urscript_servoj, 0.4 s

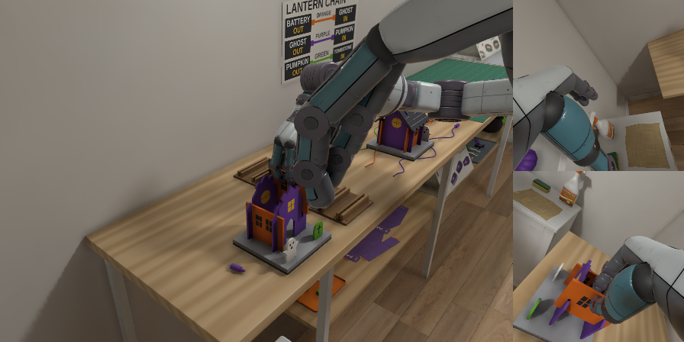R joints 86 40 -55 95 86 -66 -22, 772 -79 164, 4 11 -99, 39 91 11, 0, tips 22 48 153, 30 67 154, 6 69 154. L joints 43 91 26 110 94 -97 21, 503 545 524, 0 0 -100, -100 0 0, 119, tips 21 14 152, 30 -130 154, 6 -130 154. Torso joints 470. Base. Camera 528 810 667, 31 -83 -47, -94 -34 -2
servoj([1.5085, 0.6984, -0.9616, 1.6591, 1.4957, -1.1574, -0.3898]) # right
rq_move(255) # right
set_thumb([0.022, 0.048, 0.153]) # right
set_index([0.030, 0.067, 0.154]) # right
set_middle([0.006, 0.069, 0.154]) # right
servoj([0.7576, 1.5855, 0.4486, 1.9276, 1.6345, -1.6983, 0.3661]) # left
rq_move(0) # left
set_thumb([0.021, 0.014, 0.152]) # left
set_index([0.030, -0.130, 0.154]) # left
set_middle([0.006, -0.130, 0.154]) # left
set_torso([0.470])
set_base([0.000, 0.000, 0.0000])

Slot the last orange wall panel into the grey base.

servoj([1.4606, 0.6962, -0.9686, 1.6508, 1.4715, -1.1198, -0.4161]) # right
set_thumb([0.024, 0.064, 0.146]) # right
set_index([0.029, 0.057, 0.150]) # right
set_middle([0.006, 0.064, 0.152]) # right
set_base([0.000, 0.000, -0.0002])
